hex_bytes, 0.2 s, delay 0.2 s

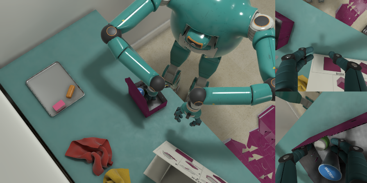R 120 1594 746, -9 94 33, 13 34 -93, 50, tips 0 -34 146, 12 33 146, -12 34 147. L 279 1491 541, -5 100 -8, 88 0 -48, 40, tips 0 29 145, 12 -28 147, -12 -28 146. Base. Camera 1624, 4 91 42, 100 -4 0

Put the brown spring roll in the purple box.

7EA75E65B80080080096D800800800800800800800800800800800800800800800AF7800800800800800800800800800800800800
